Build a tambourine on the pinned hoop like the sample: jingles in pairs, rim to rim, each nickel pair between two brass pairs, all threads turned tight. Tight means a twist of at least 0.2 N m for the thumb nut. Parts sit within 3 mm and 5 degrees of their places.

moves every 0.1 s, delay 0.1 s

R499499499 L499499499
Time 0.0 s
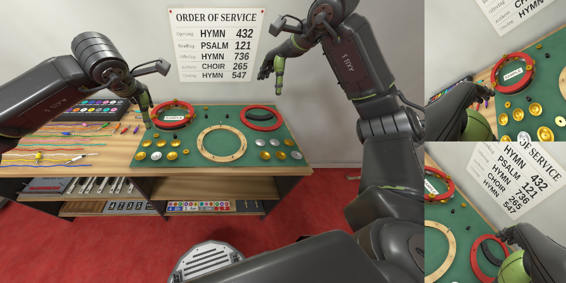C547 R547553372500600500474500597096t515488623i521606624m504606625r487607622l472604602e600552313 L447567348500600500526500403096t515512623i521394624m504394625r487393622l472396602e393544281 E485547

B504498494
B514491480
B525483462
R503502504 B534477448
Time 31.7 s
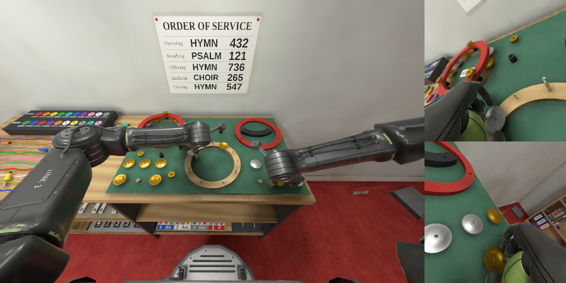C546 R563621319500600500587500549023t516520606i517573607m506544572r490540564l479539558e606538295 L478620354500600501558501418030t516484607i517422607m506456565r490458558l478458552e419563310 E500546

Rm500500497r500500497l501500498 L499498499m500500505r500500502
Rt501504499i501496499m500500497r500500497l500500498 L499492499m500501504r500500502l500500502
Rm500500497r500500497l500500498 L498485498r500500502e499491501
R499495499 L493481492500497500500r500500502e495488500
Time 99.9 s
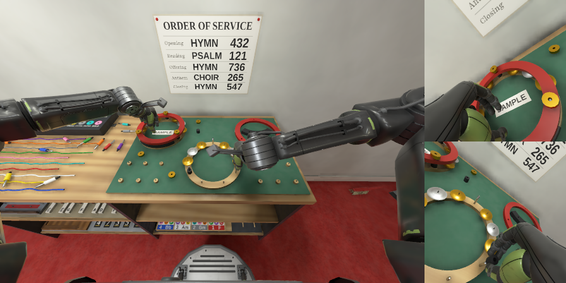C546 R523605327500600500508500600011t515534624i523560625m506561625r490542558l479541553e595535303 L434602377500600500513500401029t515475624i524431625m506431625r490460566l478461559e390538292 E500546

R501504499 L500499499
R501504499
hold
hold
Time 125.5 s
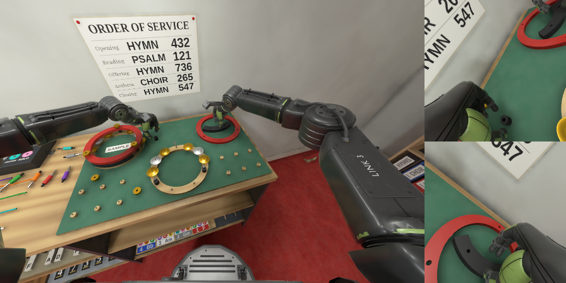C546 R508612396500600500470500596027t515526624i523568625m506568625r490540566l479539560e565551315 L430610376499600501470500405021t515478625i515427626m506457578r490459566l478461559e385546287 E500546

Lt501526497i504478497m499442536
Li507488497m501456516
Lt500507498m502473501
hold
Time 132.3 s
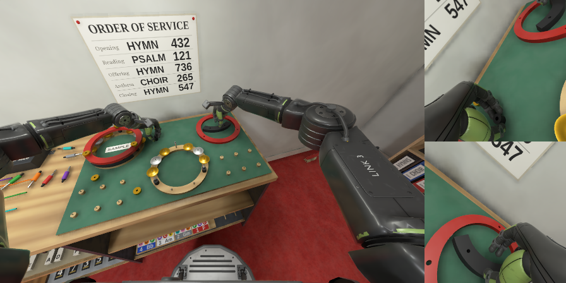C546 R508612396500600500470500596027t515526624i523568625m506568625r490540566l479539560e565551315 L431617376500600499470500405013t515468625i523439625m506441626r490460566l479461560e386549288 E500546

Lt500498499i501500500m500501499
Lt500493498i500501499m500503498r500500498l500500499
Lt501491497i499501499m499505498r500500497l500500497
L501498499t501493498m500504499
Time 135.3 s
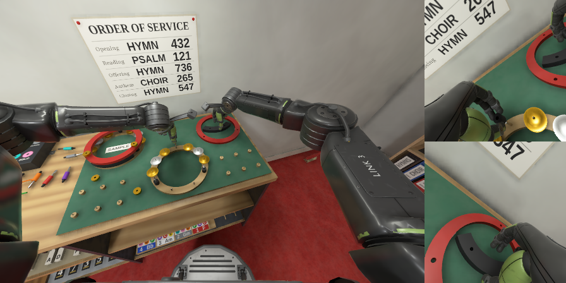C546 R507613394500600500471500596047t515516624i523578625m507578625r490540566l479539560e565551315 L459605360503600504530502405010t516466624i524440625m506442625r490457556l478458551e398540298 E500546

L501502499e502498501
hold
hold
hold
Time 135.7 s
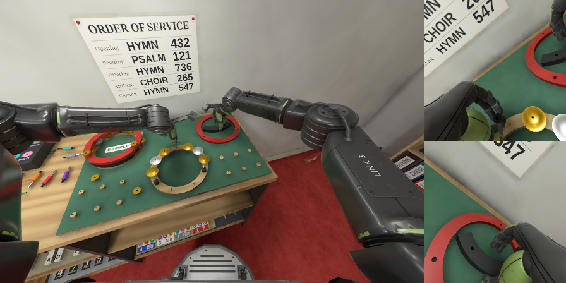C546 R507613394500600500471500596047t515516624i523578625m507578625r490540566l479539560e566550315 L459606360503600504530502405010t515466624i524440625m506442625r490457556l478458551e398539298 E500546

R501504499 L501505499
R501510499 L501512499
R501513499 L501516499
R500513499 L500516499
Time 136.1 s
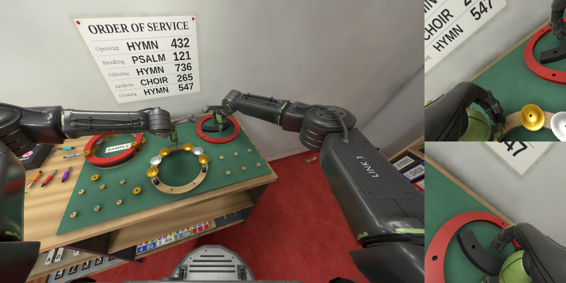C546 R507616394500600500471500596047t515516624i523578625m507578625r490540566l479539560e565552315 L459610360503600504530502405010t515466624i524440625m506442625r490457556l478458551e398541299 E500546

R500509499 L500511499
R500504499 L500506499
R501501498
L501500499
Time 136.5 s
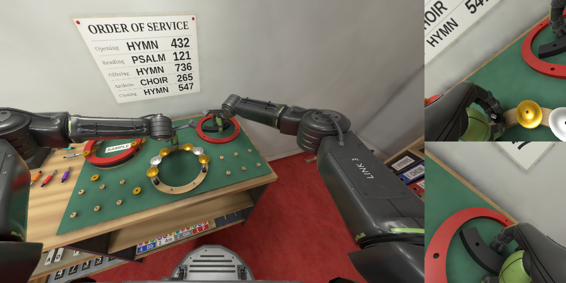C546 R507620394500600500471500596047t515516624i523578625m507578625r490540566l479539560e565554315 L459614360503600504530502405010t515466624i524440625m506442625r490457556l478458551e399544299 E500546

R501499499
hold
Rt500507500i500495500m500494500 Lt500495499m500502499
Rt500513500i500488500m500488500 Lt500498500i500501500m500501500
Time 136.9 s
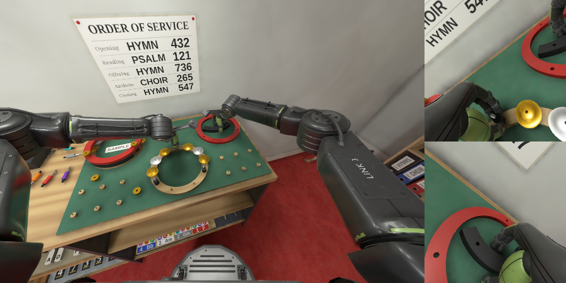C546 R507620394500600500471500596047t515516624i523578625m507578625r490540566l479539560e565554315 L459615360503600504530502405010t515466624i524440625m506442625r490457556l478458551e399544299 E500546

Rt500512500i500488500m500488500 Lt500501500i500499500m500499500
Rt500504500i500495500m500496500 Lt500503500i500497500m500497500
Rt500504499m500499499l500500499 Lt500505500i500495500m500495500
Rt501513496i499497498m499495497r500500497l500500498 Lt500507500i500492500m500490500r500501502l500501502
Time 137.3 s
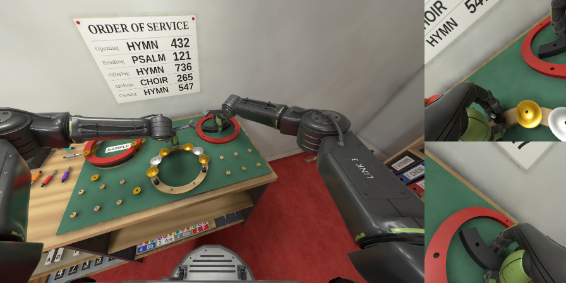C546 R507620394500600500471500596028t515525625i524568626m507568626r490540566l479539560e565554315 L459615360503600504530502405015t515469624i524438625m506440625r490457556l478458551e399544300 E500546

Rt502519494i499492497m499491496l501500497 Lt500505500i500495500m500493500r500502506l501502505
Rr500500497 Li500498500r500502506l500501504
Rt501518495i499489498m500489497r500500497l501501497 Lr500500502
Rr500500497 Lr500500502l500500502
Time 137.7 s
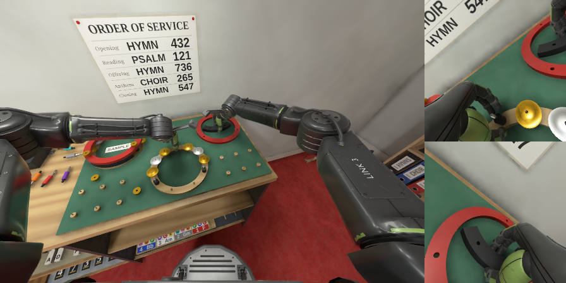C546 R507620394500600500471500596025t515528624i523568625m506568625r490540562l479539557e565555315 L459615360503600504530502405028t515474624i524432625m506432625r490460562l478460556e399544299 E500546

Rr500500497l500500498 L500497499m501500500
Rr500500497l500500498 L500491499r500500502
L501485500500501500500r500500502l501500502
Rt501519494i499491497r500501498l500501498 L499479506500504500500r500500502
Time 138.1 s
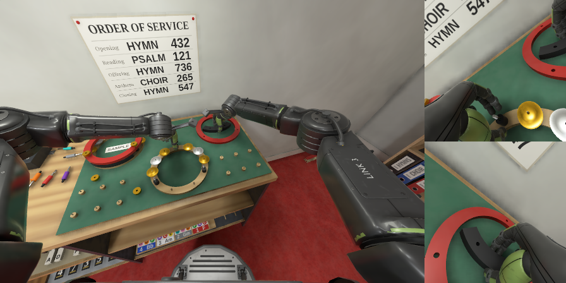C546 R507620394500600500471500596024t515527624i523567625m506567625r491540559l479540554e565554315 L459612360503600504530503405028t515475624i524432625m507432625r490459564l478460558e399544299 E500546

R501498498 L496476514500508500500r500500502e497488496
R501494499 L494482521500518500500l500501501e494491494
R500487499r499501499l500501499 L493490525500528501500e490498492
R499475496 L492494527500532501500e493503495
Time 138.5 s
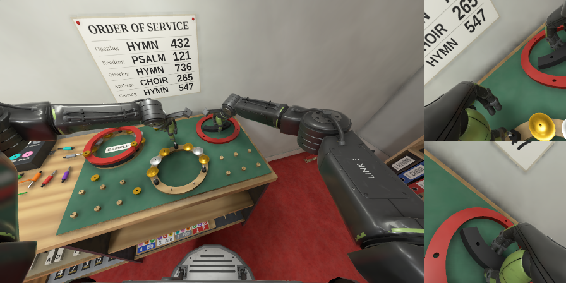C546 R507618394500600500471500596024t515527624i523567625m506567625r491541557l479540552e565554315 L457605367503600503510502401028t515475624i524432625m507432625r490459566l478461560e396539297 E500546

R498465492 L494495528500532501500e499505500
R494467481r500501499l500501499 L498496527501530501500e507505506
R490474470 L502496526501529500500e512509510
R487485461e512482496 L508496524501529501500e518517515
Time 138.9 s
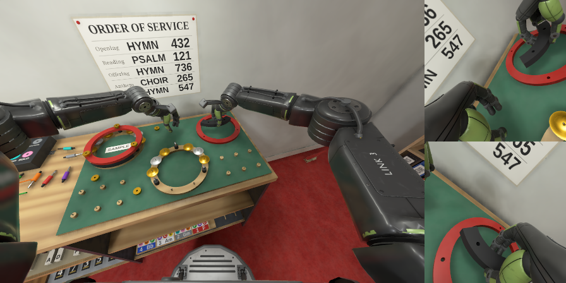C546 R505606388500600500471500596024t515527624i523567625m506567625r490542556l478542551e568546314 L455603380503600501464502407028t515475624i524432625m507432625r490459566l478461560e396540297 E500546

R484493456e510485496 L514497522501530501500
R482498453499499500500e505491498 L521501517500532501500
R481500451e501493499 L526503512500532502500
R481499450e499492499 L532506505501528502500
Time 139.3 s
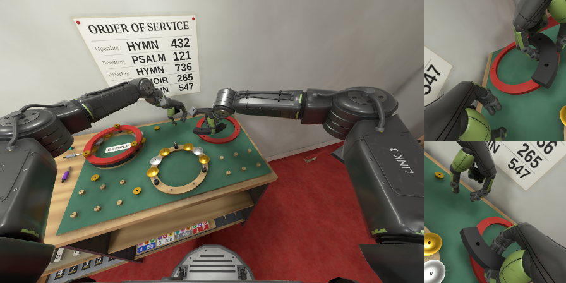C546 R497603369500600501471500596024t515527624i523567625m506567625r490542556l478542551e573540312 L462603389502600500426501433028t515475624i524432625m507432625r490459566l478461560e407549305 E500546

R482499450e496494500 L536511497501520501500
R481499450499500500500e492496501 L537512493500511501500
R480499450e488496502 L535512491
R480499450e484497503 L528510491
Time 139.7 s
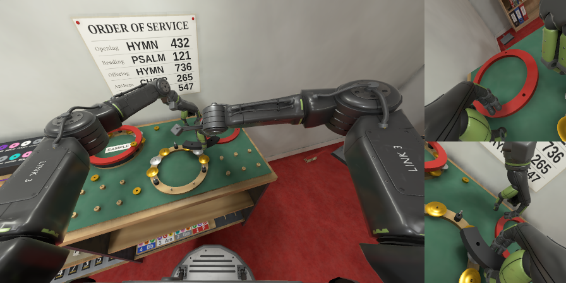C546 R489603348500600500471500596024t515527624i523567625m506567625r490542556l478542551e571536312 L477608388500600499411500454028t515475624i524432625m507432625r490459566l478461560e422554311 E500546

R481499451e481497503 L520507493501500500500
R481500451499499500500e477497502 L512504496
R481500451e474497502
R483504455e472501502
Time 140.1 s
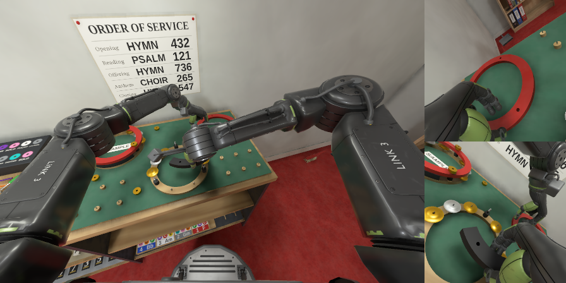C546 R480603326499600500470500595024t515527624i523567625m506567625r490542556l478542551e563535313 L485611386500600500411500454028t515475624i524432625m507432625r490459566l478461560e425555312 E500546

R485510461e472506502
R490515472
R494514485
R498510493
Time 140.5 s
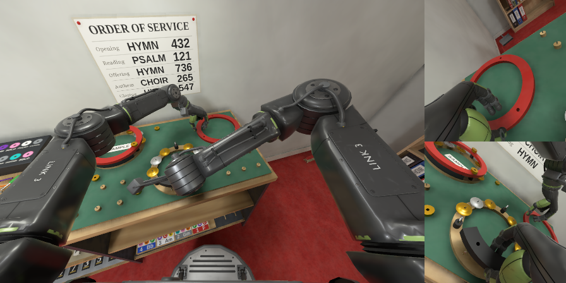C546 R475607313499600500470500595024t515527624i523567625m506567625r490542556l478542551e552537314 L485611387500600500411500454028t515475624i524432625m507432625r490459566l478461560e426555312 E500546

hold
R501500498
hold
R501499499
R501501499500500499500
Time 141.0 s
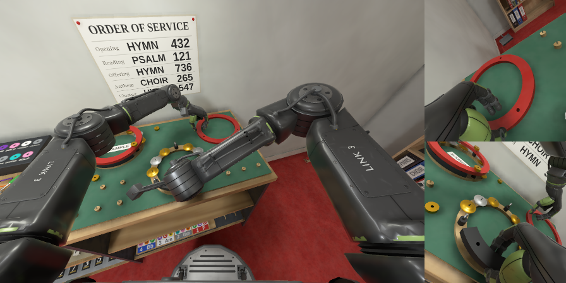C546 R474610311499600500470500595024t515527624i523567625m506567625r490542556l478542551e550539314 L485611387500600500411500454028t515475624i524432625m507432625r490459566l478461560e425555312 E500546

R501504498501500498500
R500505498502500499500
R500506499
R501506500 L501499498
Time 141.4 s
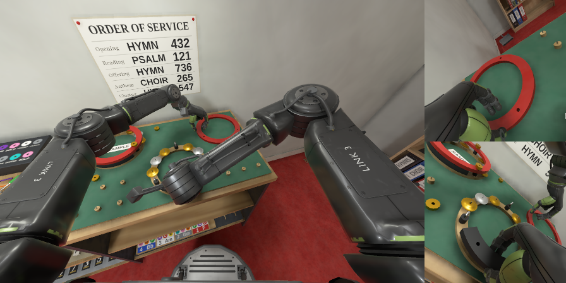C546 R474612310501600501470499595024t515527624i523567625m506567625r490542556l478542551e548540314 L485611387500600500411500454028t515475624i524432625m507432625r490459566l478461560e425555312 E500546

R501506499
R501506499
R501505499
R501503499
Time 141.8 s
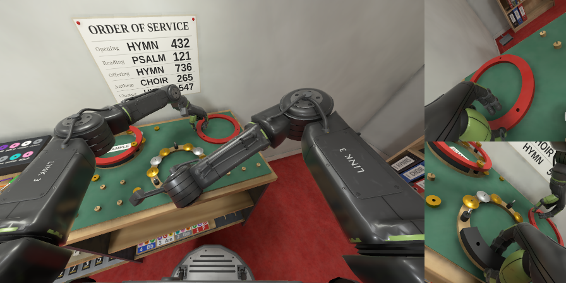C546 R474616311501600502470499595024t515527624i523567625m506567625r490542556l478542551e548542315 L485611386500600500411500454028t515475624i524432625m507432625r490459566l478461560e425555312 E500546

hold
hold
Rt501518495i499492498m499491496r500501500
R500499499t500509498i500496499m500495498
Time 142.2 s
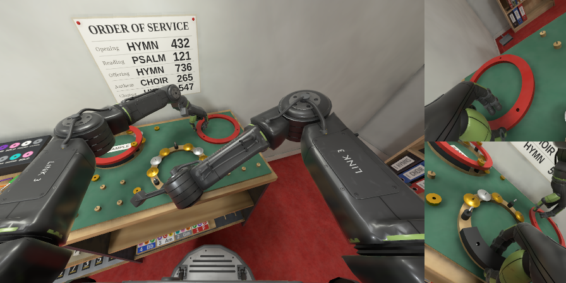C546 R474617311501600502470499595024t515527624i523567625m506567625r490542556l478542551e548543315 L485611386500600500411500454028t515475624i524432625m507432625r490459566l478461560e425555312 E500546

Rt500499500i500501500m501500500r500499500
R501499499t500498500i500502500m500502500r500499500
Rt500496500i500504500m500504500
Rt500490500i500511500m500511500r500499502l500499502
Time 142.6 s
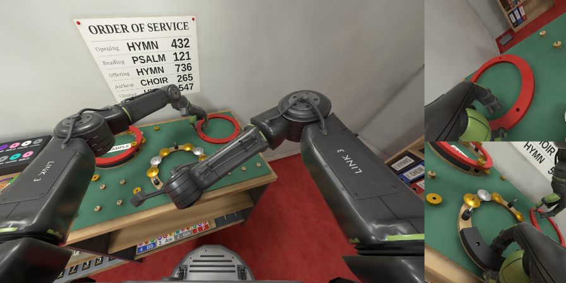C546 R474617311501600502470499595029t515525624i523569625m507569625r490542556l478542551e548543315 L485611386500600500411500454028t515475624i524432625m507432625r490459566l478461560e425555312 E500546

Ri500508500r500499503l500499503
Rm500506500r500499507l501498506
Rr500499506l500499504
Rl500500503
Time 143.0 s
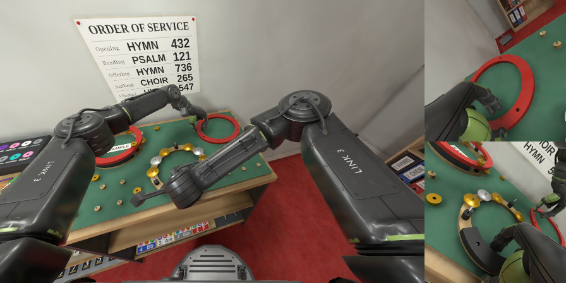C546 R474617311501600502470499595047t515516624i523578625m507579625r490541561l478540555e548543315 L485611386500600500411500454028t515475624i524432625m507432625r490459566l478461560e425555312 E500546

Rr500500502l500500502
R501494500r500500502
R502487501i500501500r500500502
R508483508500498500500l500500501e515485499
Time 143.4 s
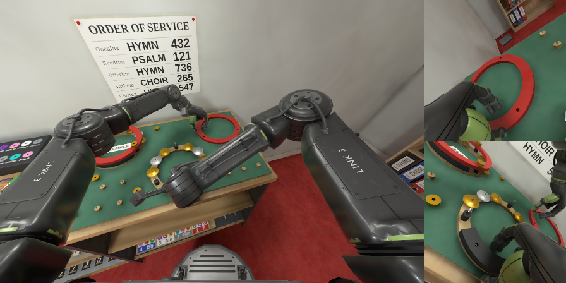C546 R474615311501600502470499595048t515515624i523578625m507579625r490540565l478540558e548543315 L485611386500600500411500454028t515475624i524432625m507432625r490459566l478461560e425555312 E500546

R516483519500495500500
R524487530500492500500l501499501
R529493537500490500500l501499501
R532497540500490500500e547496492
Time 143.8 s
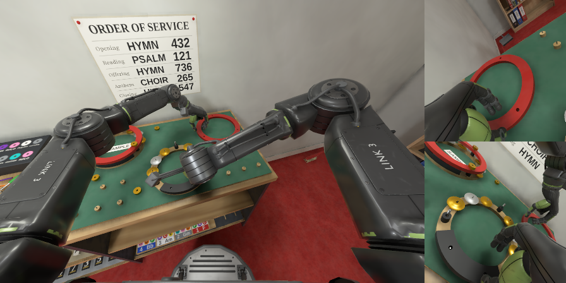C546 R482609321501600501462499592048t515515624i523578625m507579625r490540566l479539559e560537314 L485611386500600500411500454028t515475624i524432625m507432625r490459566l478461560e425555312 E500546

R532498541500490501500e544497490
R532498541500490501500e540500489
R531499541500490500500e534500489
R531499541501490500500e526501490
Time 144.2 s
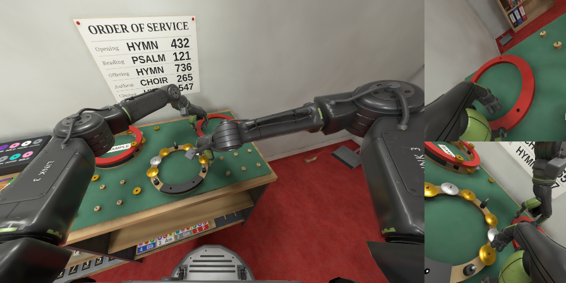C546 R496609340501600500448500585048t515515624i523578625m507579625r490540566l479539559e579536310 L485611386500600500411500454028t515475624i524432625m507432625r490459566l478461560e425555312 E500546

R531498541501490500500e521500491
R532499541500490500500e516502493
R532499541501490500500e512505495
R531499541501490500500
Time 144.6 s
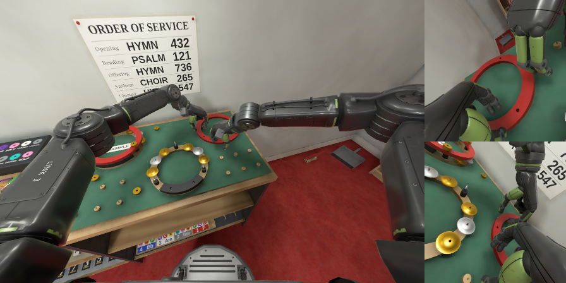C546 R510609358501600500435500576048t515515624i523578625m507579625r490540566l479539559e589536306 L485611386500600500411500454028t515475624i524432625m507432625r490459566l478461560e425555312 E500546

R531500541501490500500
R529502538501490500500
R526505534500491500500
R520506526500493500500
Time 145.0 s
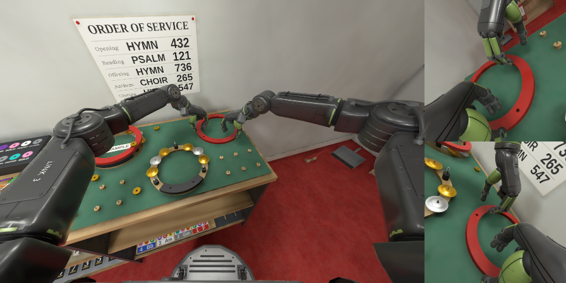C546 R523610376500600500425500566048t515515624i523578625m507579625r490540566l479539559e591543306 L484611386500600500411500454028t515475624i524432625m507432625r490459566l478461560e425555312 E500546

R514505517501495499500
R507502509501497499500
R502500502
R500499499
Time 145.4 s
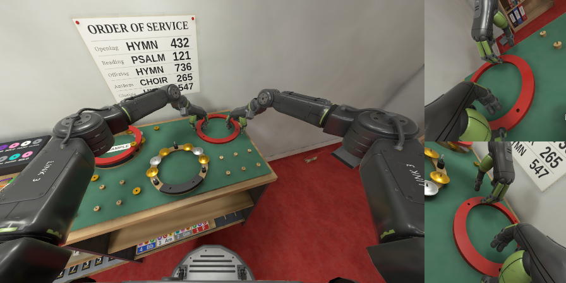C546 R528612383500600500421500561048t515515624i523578625m507579625r490540566l479539559e588551307 L484611386500600500411500454028t515475624i524432625m507432625r490459566l478461560e425555312 E500546

hold
hold
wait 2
R498499499
hold
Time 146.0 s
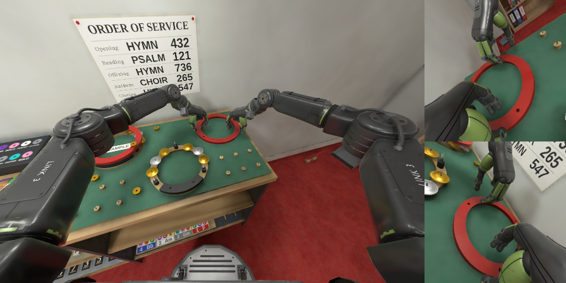C546 R528612383500600500421500561048t515515624i523578625m507579625r490540566l479539559e588551308 L484611386500600500411500454028t515475624i524432625m507432625r490459566l478461560e425555312 E500546

hold
R500499498t500501500i500499500m500498500 Lt500501500i500499500m500499500
R500501497t500503500 L499501499t500508500i500492500m500492500
R500503496t501510499i500496500m499495499r500500498l500500498 L499503499
R500505495t500504500i500498500m500497499r499500500l500500499 L499504499
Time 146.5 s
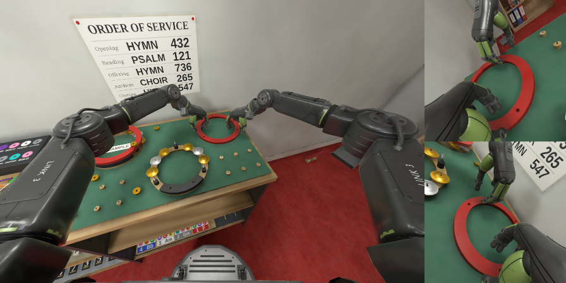C546 R528613383500600500421500561046t515516624i523578625m507577625r490540566l479539559e588551308 L484611386500600500411500454033t515477624i524429625m507429626r490459566l478461560e425555312 E500546

R500505496t500498500m500501500r500500501l500500501 L499504499
R500505498m500502501r500500501 L499505498500501500500
R500506499 L499505498
R500508499501500501500 L500507499
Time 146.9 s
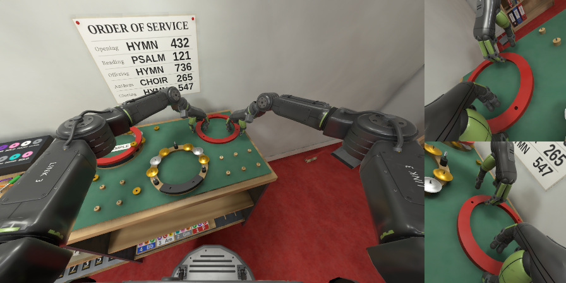C546 R528616382500600500421500561042t515518624i523576625m506576625r490540566l479539560e589552307 L484614386500600500411500455043t515482624i524424625m507424625r490459566l478461560e425557312 E500546

R500509499e498505501 L500510499
R500508499 L500508498
R499504499 L499504498
hold
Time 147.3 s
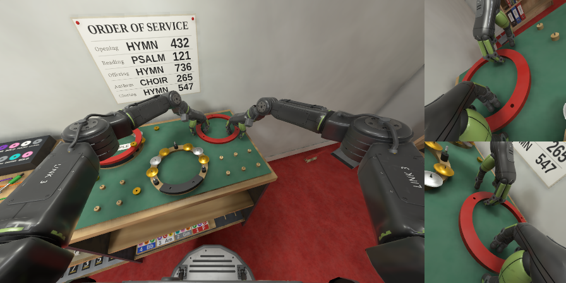C546 R528620382499600500421499561044t515517624i523576625m506577626r490540566l479539560e589554307 L484618386500600500411500455044t515482624i524424625m507424625r490459566l478461560e426559312 E500546

hold
R500499499
L500499499
hold
Rt500506500i500495500m500493499 Lt500493500i500506500m500506500
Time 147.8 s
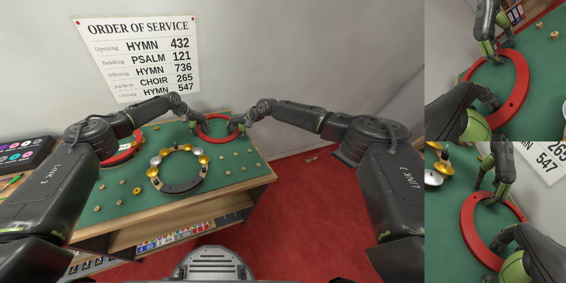C546 R528620382499600500421499561044t515517624i523576625m506577626r490540566l479539560e589554307 L484619386500600500411500455044t515482624i524424625m507424625r490459566l478461560e426560312 E500546

Rt500512500i500489500m500487499 Lt500487500i500512500m500512500
Ri500489501m500488500 Lt500488500i500512500m500513500
Rt500510500i500490500 Lt500498500i500503500m500502500
Rt500499500i500500499m500500499 Lt501497498i499500499m499500498r500500499l501500499
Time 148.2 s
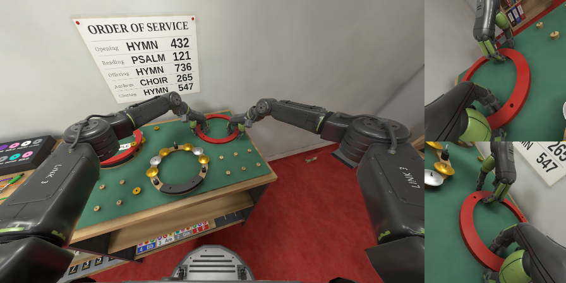C546 R527620382499600500421499561025t515527624i524567626m506567625r490540566l479539560e589554307 L484619386500600500411500455025t515473625i524433626m507433626r490459566l478461560e426560312 E500546

Rt500505498i499498498m500497498r500500498l500500498 Lt501489496i499504498m499504497r500500497l501500497
Rt501513496i499494498m500494497r500500497 Lt502483494i499508497m499508496
Rt501516495i499492498m499492497r500500497l501500497 Lt501486496r500500497l501500497
R500498499t501516495i499490497m499490496r500500497 L499497499t501485496i499510498m500510497r500500497l501499497
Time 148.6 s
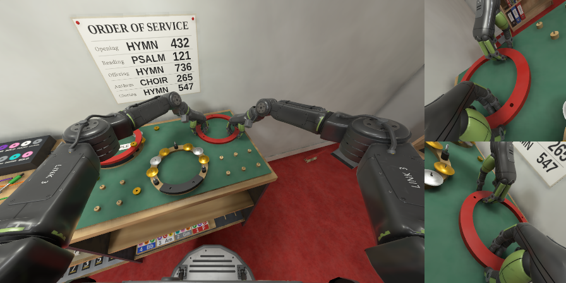C546 R528620382499600500421499561022t515529624i523566625m507566625r490540564l478539558e589554307 L484619386500600500411500455023t515470623i524433625m506433625r490460563l479461557e426560312 E500546

R500493498501501499500r500500497l501501497 L499493498501500499500
R500487497502501499500m500490497r500500497 L499487497502500499500i499509498r500500497l500500498
R497475494503500500500i499491498r500500497l500500498 L496475494503500500500l500500498
R494465489r500501497l500500498 L493465489503500500500r500499497l500500498
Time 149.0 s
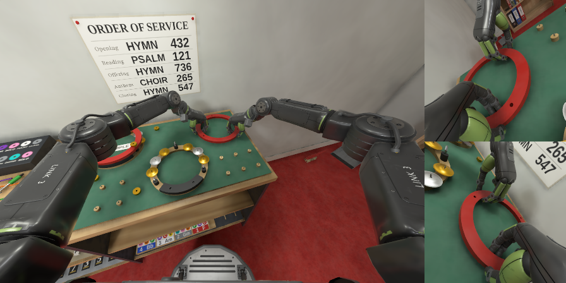C546 R527618381500600502421499561021t515529623i523566625m506566625r490540561l479540555e590552307 L484616386501600501411501455022t515470623i524433625m507433625r490460560l479460554e424559311 E500546

R488463480502500500500e508474495 L488463481e470477491
R483468472502500499500r500501498l500501498e508472493 L483468473502500500500t500485495r500499498l500499499
R478479465e505476494 L478478466
R475490461 L475489461
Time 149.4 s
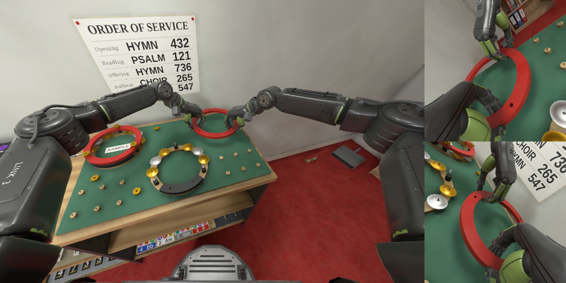C546 R523604374501600505421497561021t515529623i523566625m507565625r490541558l479540553e594542304 L479602379500600505411503455022t515470623i524433625m507433625r490459557l479460552e411549307 E500546

R474496459i499490497m499490496r499501499l500501499 L474496459r500499499l500499499
R473498459 L474498459
R474499459 L475499459e465496469
R475499459t501516495r500502499e492490502 L475499459
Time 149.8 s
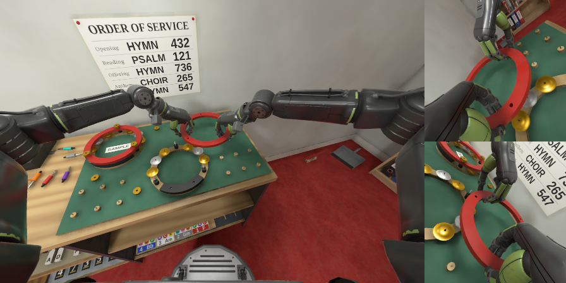C546 R512601357501600506421497561021t516529623i524566625m506565625r490542556l478541551e595534303 L468599362500600506411503455022t515470623i524433625m507433625r490458556l478459551e393547295 E500546

R475499458e490491504 L475498458
R474499459e487494506 L475498459
R475500459499499501500e485500507 L475500460
R475500460e483501508 L476500460
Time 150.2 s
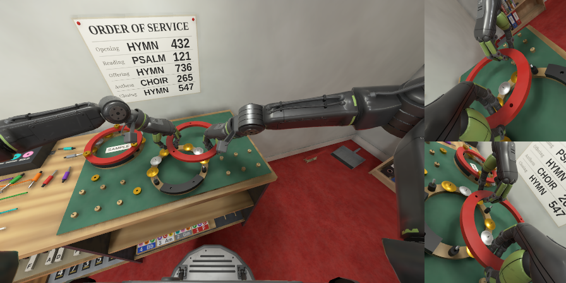C546 R501601340501600506421497562021t516529623i524565625m506565625r490543556l478542551e591531304 L457600344500600506411503455022t515470623i524433625m507433625r490458556l478459551e380545280 E500546

R477502462e481501509 L478501462
R479503465 L480503465
R485503474 L485503474500500499500
R491503482 L491502483
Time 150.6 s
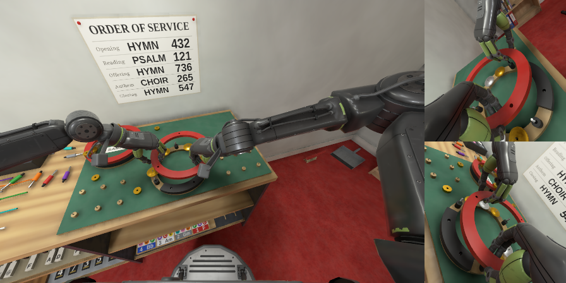C546 R490602323500600506421496561021t516529623i523565625m506565625r490543556l478542551e583531308 L447601328500600506411503455022t515471623i524434625m507433625r490458556l478459551e371547263 E500546

R496501491 L496501492
L500500497
hold
hold
